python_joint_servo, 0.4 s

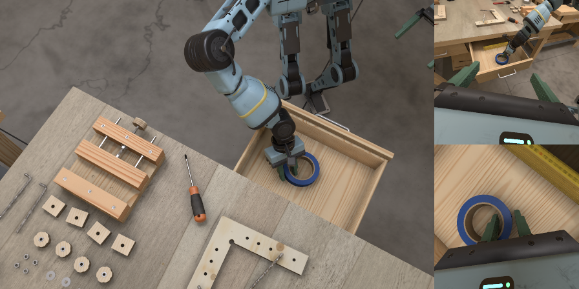R joints -45 129 34 109 -140 32 81, 537 -323 19, 48 7 -87, 16 -99 0, 34. L joints 80 29 -29 142 -108 82 10, 390 30 351, 30 -82 -49, -95 -29 -11, 110. Torso joints 364. Camera 884 -636 1340, -35 9 -93, 27 96 -1
right.servo_j([-0.794, 2.245, 0.600, 1.909, -2.436, 0.558, 1.419])
right.gripper.move(0.034)
left.servo_j([1.403, 0.504, -0.513, 2.472, -1.883, 1.430, 0.168])
left.gripper.move(0.110)
torso.move(0.364)

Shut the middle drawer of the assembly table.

right.servo_j([-0.733, 2.231, 0.579, 1.949, -2.392, 0.573, 1.389])
right.gripper.move(0.040)
left.servo_j([1.403, 0.505, -0.513, 2.473, -1.883, 1.431, 0.169])
